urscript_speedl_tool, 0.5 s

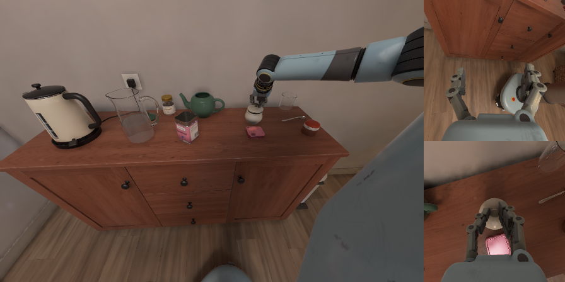R 220 313 647, 12 81 58, 98 -1 -19, 19. L -514 403 -75, 26 56 78, 94 -33 -8, 104. Camera 1221, 0 66 76, 100 0 0

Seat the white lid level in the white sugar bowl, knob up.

speedl(in_tool([-0.011, -0.001, 0.014, 0.00, 0.00, 0.00]), a=5) # right
rq_move(255) # right
speedl(in_tool([0.000, 0.000, 0.000, 0.00, 0.00, 0.00]), a=5) # left
rq_move(0) # left
